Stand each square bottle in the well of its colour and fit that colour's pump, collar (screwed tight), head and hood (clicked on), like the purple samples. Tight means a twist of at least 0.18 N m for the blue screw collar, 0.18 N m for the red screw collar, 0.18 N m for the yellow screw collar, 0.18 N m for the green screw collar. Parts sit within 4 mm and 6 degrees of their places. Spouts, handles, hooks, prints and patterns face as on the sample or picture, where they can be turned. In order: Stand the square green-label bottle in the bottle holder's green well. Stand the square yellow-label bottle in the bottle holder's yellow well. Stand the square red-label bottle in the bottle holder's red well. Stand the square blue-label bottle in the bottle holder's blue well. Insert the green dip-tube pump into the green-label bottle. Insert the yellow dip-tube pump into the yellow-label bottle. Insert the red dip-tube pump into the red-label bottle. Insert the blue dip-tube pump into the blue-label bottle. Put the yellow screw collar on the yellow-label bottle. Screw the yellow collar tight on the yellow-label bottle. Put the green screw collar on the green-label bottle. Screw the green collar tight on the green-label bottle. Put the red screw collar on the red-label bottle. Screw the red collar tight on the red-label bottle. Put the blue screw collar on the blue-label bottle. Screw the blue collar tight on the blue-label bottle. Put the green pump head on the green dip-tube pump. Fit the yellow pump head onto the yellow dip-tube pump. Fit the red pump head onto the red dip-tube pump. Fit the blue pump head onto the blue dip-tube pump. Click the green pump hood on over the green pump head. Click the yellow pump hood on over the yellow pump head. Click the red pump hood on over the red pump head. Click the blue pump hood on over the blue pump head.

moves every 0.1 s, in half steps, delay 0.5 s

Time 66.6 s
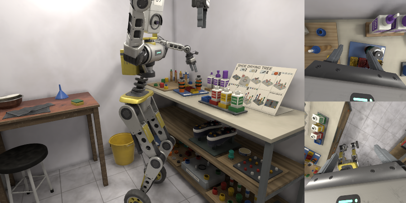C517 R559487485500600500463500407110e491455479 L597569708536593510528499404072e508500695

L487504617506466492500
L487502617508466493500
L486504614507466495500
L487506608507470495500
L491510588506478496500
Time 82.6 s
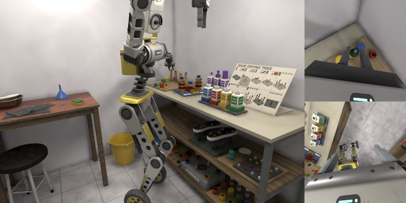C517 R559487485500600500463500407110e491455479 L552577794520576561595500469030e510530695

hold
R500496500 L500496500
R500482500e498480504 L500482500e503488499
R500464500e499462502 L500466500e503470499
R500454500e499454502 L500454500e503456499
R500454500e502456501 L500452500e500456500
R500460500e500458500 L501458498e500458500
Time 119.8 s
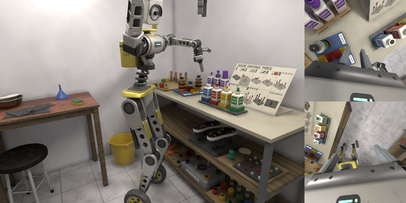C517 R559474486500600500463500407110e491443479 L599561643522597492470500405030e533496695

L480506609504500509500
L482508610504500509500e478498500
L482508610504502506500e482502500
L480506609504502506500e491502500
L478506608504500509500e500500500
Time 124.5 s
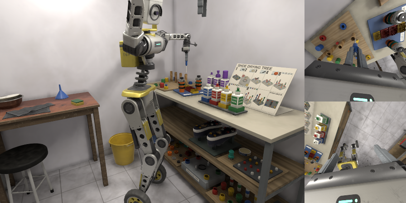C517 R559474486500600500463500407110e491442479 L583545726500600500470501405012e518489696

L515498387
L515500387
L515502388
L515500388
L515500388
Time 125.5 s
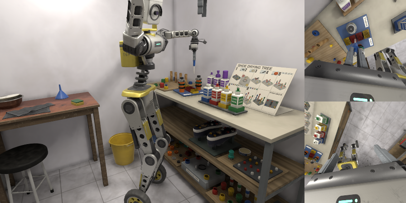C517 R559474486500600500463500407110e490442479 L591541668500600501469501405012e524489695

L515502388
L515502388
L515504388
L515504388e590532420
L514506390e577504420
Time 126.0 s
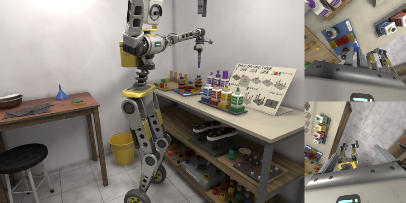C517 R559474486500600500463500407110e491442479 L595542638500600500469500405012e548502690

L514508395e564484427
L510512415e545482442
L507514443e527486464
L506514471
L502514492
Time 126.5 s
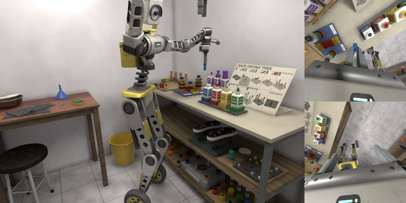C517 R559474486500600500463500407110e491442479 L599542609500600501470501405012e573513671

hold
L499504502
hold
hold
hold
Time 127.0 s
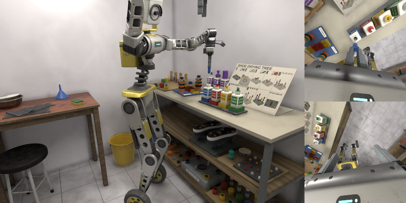C517 R559474485500600500463500407110e491442479 L601546595500600500469500405012e580510662

L498520499
L499542497
L499564497
L500574500
L499572502
L500562500
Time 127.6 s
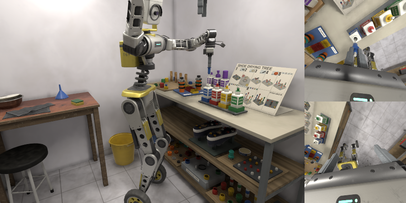C517 R559474486500600500463500407110e491442479 L601547595500600500469500405012e580511662

L500550500
L501542498
L500540500
L498540499
L500530500
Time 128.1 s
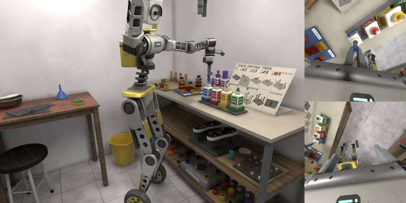C517 R559474486500600500463500407110e491442479 L601564595500600500470500405012e578517663

L500518500
hold
L500504500
hold
hold
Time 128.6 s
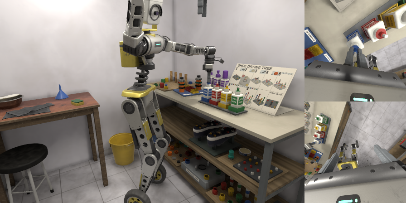C517 R559474486500600500463500407110e491442479 L601575595500600500469500405012e577521663

L500500500
hold
hold
hold
L500500500500500500518
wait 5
L500492500
L500474500
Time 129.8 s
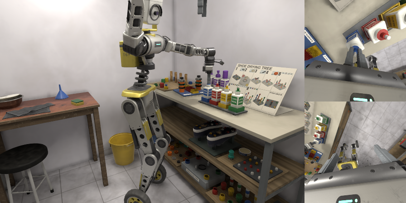C517 R559474486500600500463500407110e491442479 L601576595500600500469500405012e577521663

L497456505
L494448517501498503500
L485452533501494503526
L476468555500492504500
L466486575502492505500
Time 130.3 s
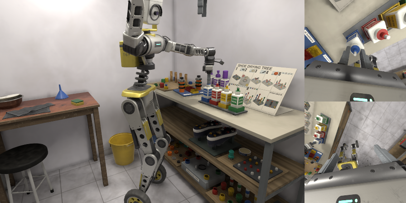C517 R559474486500600500463500407110e491442479 L601575595500600500469500405030e577521663

L461504590503492508500
L460514592503492508500
L462518584502492505500
L468516567502492505500
L477512549
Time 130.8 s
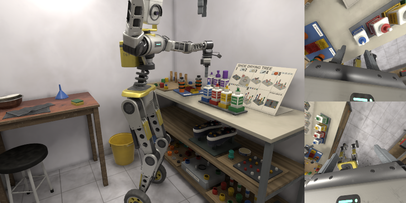C517 R559474486500600500463500407110e491442479 L596564606498600500474500403056e571514673

L487508529501496503500
L495504513
hold
hold
hold
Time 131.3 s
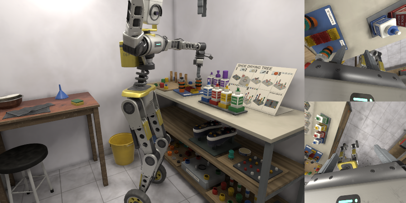C517 R559474486500600500463500407110e491442479 L587568626492600501481500402056e554507687

B500500508
B500500524
R502500501 L499500502 B500500542
R503500504 B500500554
L499500502 B500500557
B500500550
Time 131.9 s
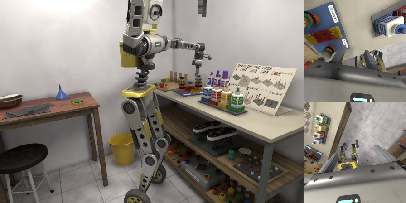C517 R559474486500600500463500407110e491442479 L586568628492600502482500402056e552507688

B500500534
B500500515
R497500496 L501500498
hold
hold
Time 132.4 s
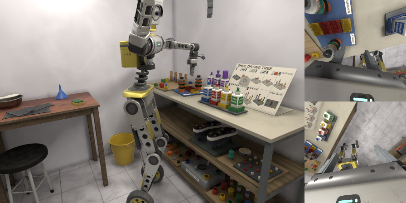C517 R573474500500600500480500402110e508442482 L576568644492600500499500400056e530506699

hold
hold
L487500516
L473500536499498502500
L457500557500496504500
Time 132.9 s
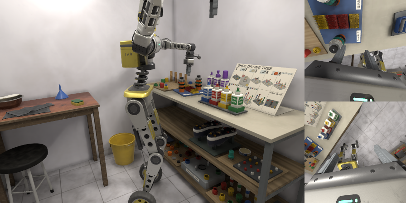C517 R576474503500600500484500401110e511442483 L573568648492600500503500400056e527506700

L448500570500494504500
L442500578500494504500
L437500583500494504500
L437502584500494504500
L438504585500494504500e418458485
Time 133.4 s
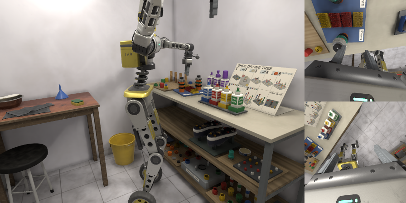C517 R576474503500600500484500401110e511442483 L568568655490600500504500400056e519502702

L438510585500494504500e426468482
L439518583500494504500
L440528582500494504500
L443538576500494504500
L449552568500494504500
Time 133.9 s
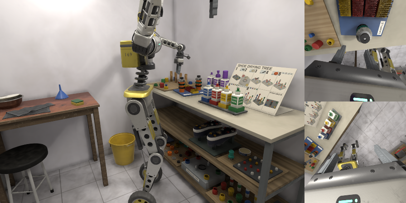C517 R576474503500600500484500401110e511442483 L551569676487599499510500401056e495488700

L456562559500494504500
L468574544500494504500e523522512
L477582531500494504500e532530516
L486576518501496503500e535532516
L494560508501498503500
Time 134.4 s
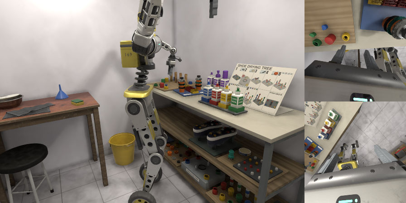C517 R576474503500600500484500401110e511442483 L536578697483598497516500401056e485483697

L499538502
L500520500
L500508500
hold
hold
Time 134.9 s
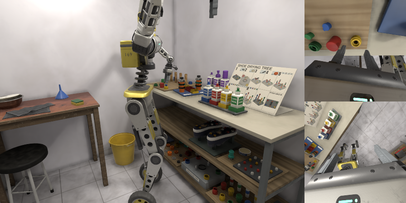C517 R576474503500600500484500401110e511442483 L530597705480598496520500402056e493490700

L500516500
L499534497
L501538498
L500530500
L500520500
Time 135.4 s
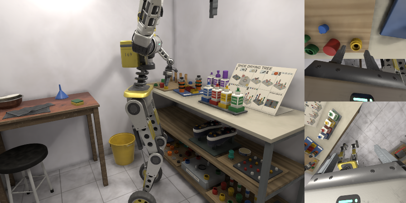C517 R576474503500600500484500401110e511442483 L530600705479598496520500402056e495491701

L501512498
hold
hold
L499500502500498500479
hold
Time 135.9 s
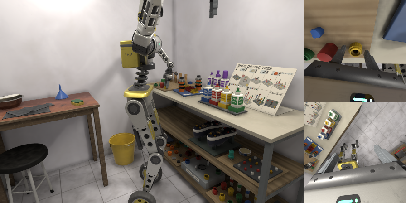C517 R576474503500600500484500401110e511442483 L530607704479598496520500402056e500494702

L500500500
hold
hold
L500500500500500500493
L500500500500500500504
hold
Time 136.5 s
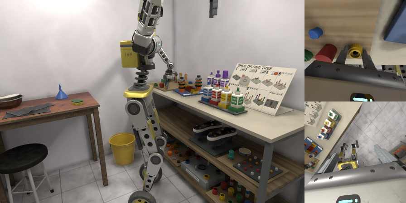C517 R576474503500600500484500401110e511442483 L530608705479598496521500402040e501495702

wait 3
L500476500
L502450496
L505422489500498500500e446466488
L513406480500496500500e445470485
L520400465500492500500
L528404449500488500500
L538416434499484502500
L546430423499482502500
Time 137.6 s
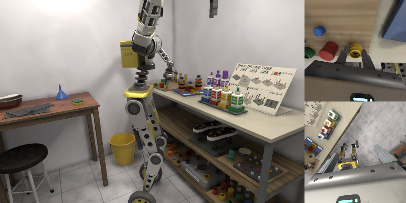C517 R576474503500600500484500401110e511442483 L530601704480598496521500402040e494490700

L552444412497480501500
L555456407498478499500e534526513
L559468402500476500500
L560476400500476500500
L558484400497476501500
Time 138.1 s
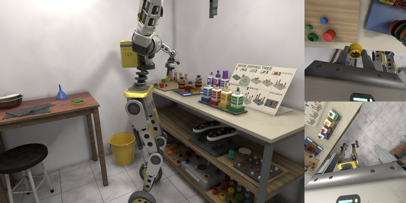C517 R576474503500600500484500401110e511442483 L538576692480598494531501405040e488485698

L558490400498476499500
L560494400500476500500
L560494400500476500500
L560494400500476500500
L560494400500476500500
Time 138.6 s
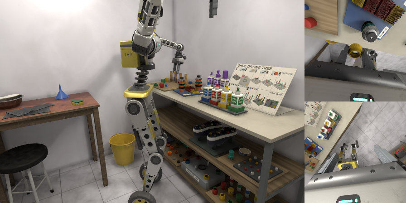C517 R576474503500600500484500401110e511442483 L553567667482598490549500413040e503493702

L561494399498476499500
L563494400498474499500
L560494400500474500500e599532438
L560494400501476498500e595524429
L560494400501476498500
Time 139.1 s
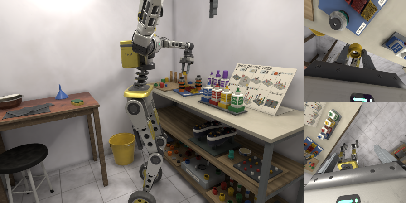C517 R576474503500600500484500401110e511442483 L567565643484598487565501424040e525505700

L560496400498476499500
L560496400498476499500
L560498400498476499500
L560498400501476498500
L560498400501476498500
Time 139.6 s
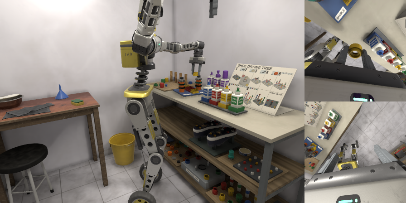C517 R576474503500600500484500401110e511442483 L585563613488598484582501442040e556518681

L560498400499476497500
L562500401498476499500
L561502403498478499500
L558506408499478497500
L546512427499482497500
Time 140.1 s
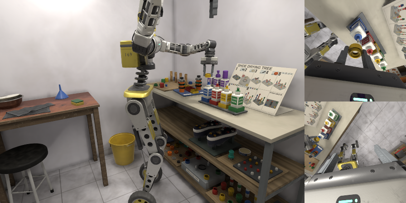C517 R576474503500600500484500401110e511442483 L601562587492598482592501462040e573520657

L533516449498488499500
L517516475498494499500
L506514492
L502508501
L502504501
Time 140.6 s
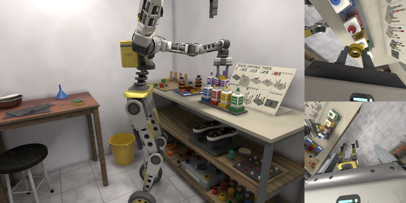C517 R576474503500600500484500401110e511442483 L617563562496598480598500482040e579518630

hold
hold
hold
L499522502
L499544502
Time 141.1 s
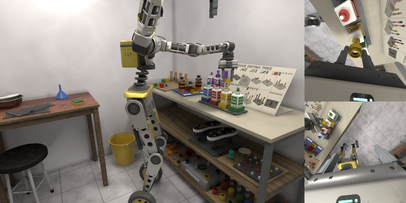C517 R576474503500600500484500401110e511442483 L620566557497598479599500486040e579519626

L501552503
L500542500
L500528500
L500518500500500500510
L500518500
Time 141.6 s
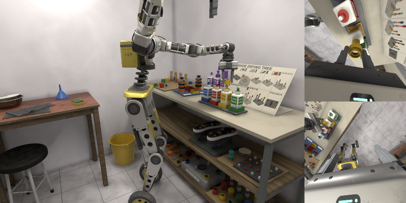C517 R576474503500600500484500401110e511442483 L620571557497598479599500486040e579521626

L501512498
hold
L498498499503500499500
L500496500513500497500
L502496501522500496500
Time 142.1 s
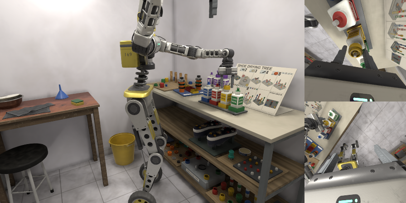C517 R576474503500600500484500401110e511442483 L620578557497598479599500486050e578524626

L502500501527500496500
L499506502527500496500
L499504502517500497500
hold
L502500501
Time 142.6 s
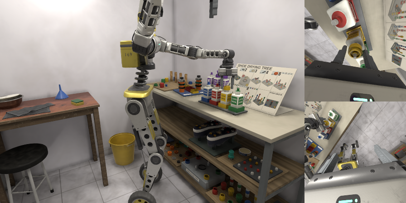C517 R576474503500600500484500401110e511442483 L620578557498599488599500486050e578522622

hold
hold
hold
hold
L500500500500470500500
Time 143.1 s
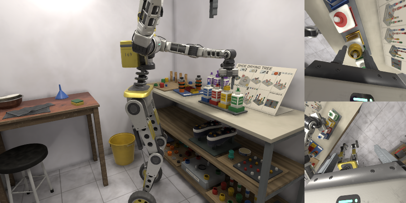C517 R576474503500600500484500401110e511442483 L620578558500600500599500486050e578520616

L500500500500444500500
L500500500500448500500
L500500500500466500500
L500500500500482500500
hold
hold
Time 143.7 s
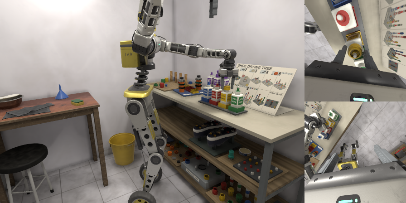C517 R576474503500600500484500401110e511442483 L620578557500600500600500506050e578520616

L500502500500502500485
hold
L500500500500500500500
hold
L500500500500506500495
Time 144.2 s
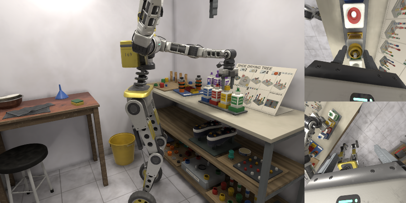C517 R576474503500600500484500401110e511442483 L620578557500600500598500522050e578521616

L500500500500544500500
L500500500500584500500
L500500500500604500500
L500502500500608500500
L500502500500608500500
L502502501500608500500
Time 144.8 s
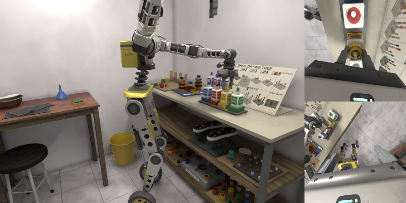C517 R576474503500600500484500401110e511442483 L620578557500600500599500517039e578521616

L502502501500610500500
L502502501500610500500
L500502500500608500500
L500502500500608500500
L500502500500608500500
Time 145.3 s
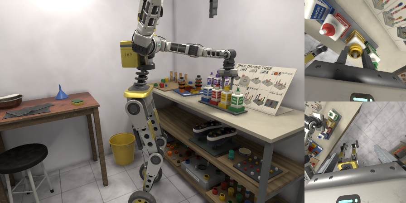C517 R576474503500600500484500401110e511442483 L620578557500600500571500430039e578519616

L500502500500608500500
L501502498500608500500
L501502498500610500500
L501502498498610499500
L500502500498608499500
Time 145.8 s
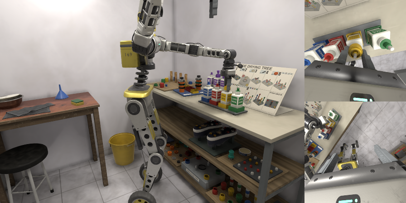C517 R576474503500600500484500401110e511442483 L620579557500600500490500401039e578518616

L500502500500608500500
L500502500500608500500
L500502500500608500500
L500502500500610500500
L500502500500610500500
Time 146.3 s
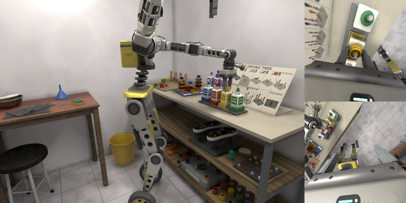C517 R576474503500600500484500401110e511442483 L620579557500600500407500463039e579517616

L501502498500608500500
L501502498500608500500
L500502500500608500500
L500502500498610499500
L500502500498604499500
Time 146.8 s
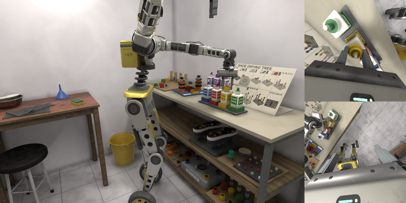C517 R576474503500600500484500401110e511442483 L620579557500600500419500558039e579516616

L501502498500576500500
L501502498500544500510
L500502500500520500500
hold
hold
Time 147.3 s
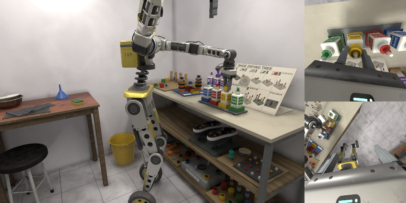C517 R576474503500600500484500401110e511442483 L620579558500600500504500600039e579515616

L500500500500492500500
L500500500500454500500
L500500500500414500500
L500500500500394500500
L500500500500392500500
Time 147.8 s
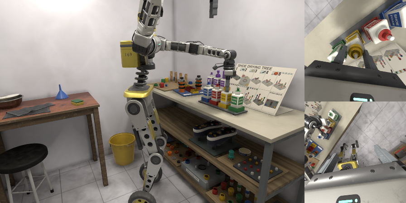C517 R576474503500600500484500401110e511442483 L620579557500600500533500595049e579515616

L500498500500390500500
L501498498500390500500
L501500498501390498500
L500502500501390498500
L500500500500390500500
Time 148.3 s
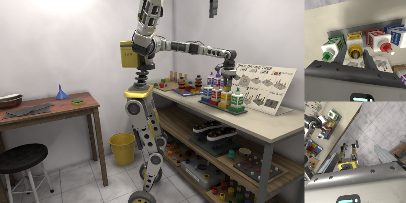C517 R576474503500600500484500401110e511442483 L620579557499600500472500596049e579515616

L500500500500390500500
L500500500500392500500
L500500500500392500500
L500500500500390500500e497512501
L500500500500390500500
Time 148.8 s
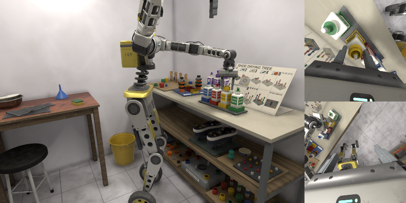C517 R576474503500600500484500401110e511442483 L620579557500600500404500528049e579516616

L498500499500390500500
L500500500501390498500
L500500500501390498500
L500500500500390500500
L500500500500390500500
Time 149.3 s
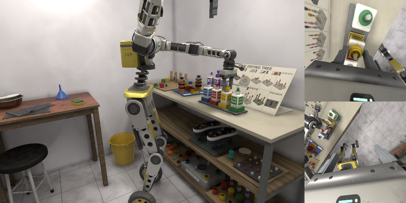C517 R576474503500600500484500401110e511442483 L620579557500600500419500442049e579517616

L500500500500390500500
L500500500500392500500
L500500500500392500500
L500500500500390500500
L500500500500396500500
